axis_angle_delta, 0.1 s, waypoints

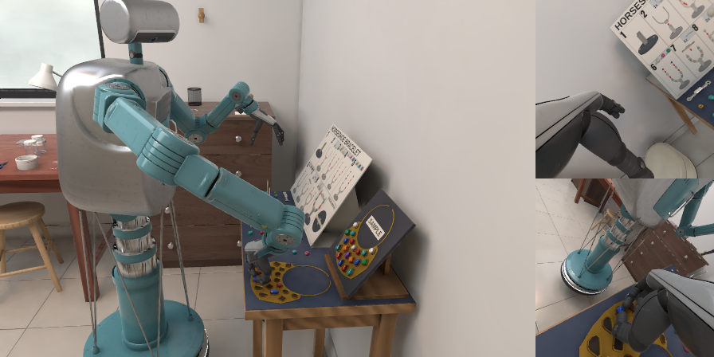R 406 -412 4, 0 0 -100, -42 91 0, 2, tips 17 34 107, 19 57 108, 6 44 66. L 479 279 158, 0 0 -100, -100 0 0, 96, tips 15 12 123, 21 -106 124, 4 -106 125. Base. Camera 360 -1212 581, 8 93 -36, 100 -8 2

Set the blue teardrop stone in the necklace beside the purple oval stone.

right position: 0.0 0.1 0.7; gripper: 0.5; thumb: 0.0 -0.2 0.0; index: 0.0 0.5 0.0; middle: 0.0 0.0 0.2
left position: 0.1 0.0 0.0; rotation: 0.26 0.95 0.20 0.1
base: 0.0 0.0 0.0
